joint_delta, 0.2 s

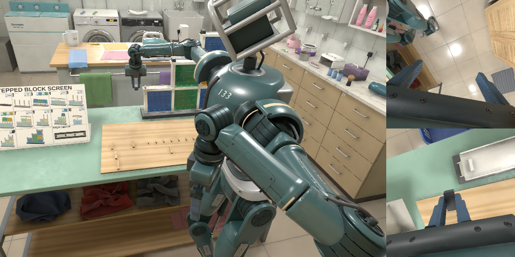R joints 43 91 -53 69 -96 78 71, 336 -703 225, 0 -17 -98, -100 1 0, 19. L joints 124 89 -94 144 -65 106 -156, 238 303 373, 0 -1 -100, 57 82 -1, 110. Torso joints 481. Base. Camera 408 738 855, -24 -81 -53, -97 24 7

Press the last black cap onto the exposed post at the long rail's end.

R483542482458557471408481 L500499500500500500500500
